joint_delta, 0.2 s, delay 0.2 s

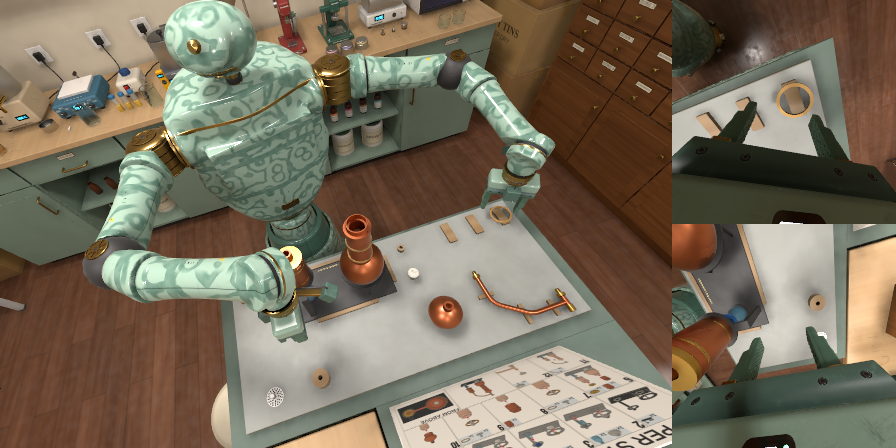R joints 104 23 -88 79 -125 118 -62, 553 -115 208, 0 0 -100, 98 -21 0, 60. L joints 94 67 -97 76 -117 94 -65, 502 505 73, 0 0 -100, 71 71 0, 73. Torso joints 312. Base. Camera 779 -60 804, -54 16 -83, 47 88 -13

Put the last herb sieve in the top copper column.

R435558479452493417436500 L485493505458510483512500 B500500500
